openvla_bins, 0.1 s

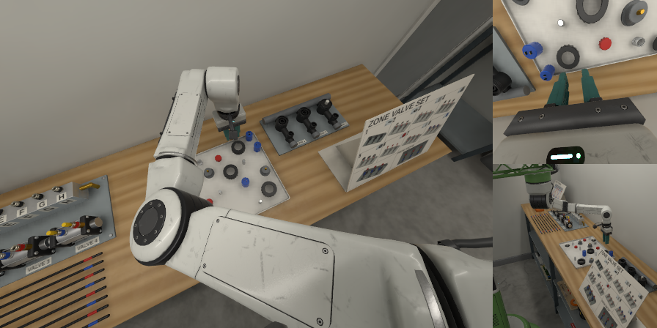R -53 -111 611, 0 37 93, -93 35 -14, 28. Base. Head -28 68. Camera 630, 0 -37 -93

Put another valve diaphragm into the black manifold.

110 135 125 128 130 132 75 128 128 128 128 128
